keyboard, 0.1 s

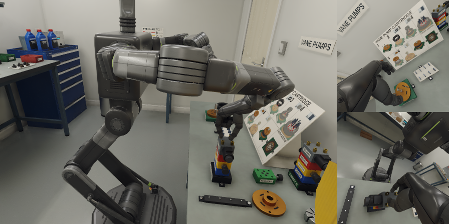R 207 342 579, 1 100 0, -82 1 57, 8, tips 15 30 124, 15 63 125, 6 44 71, -10 41 64, -22 39 58. L 265 283 1035, 0 100 0, -99 0 11, 72, tips 15 -3 125, 23 -90 126, 6 -91 126, -10 -40 66, -22 -39 59. Base. Camera 530, 2 41 91, 100 -4 0

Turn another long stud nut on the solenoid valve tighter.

R> a1 f5 q3 middle 0 0 2 ring 0 0 1
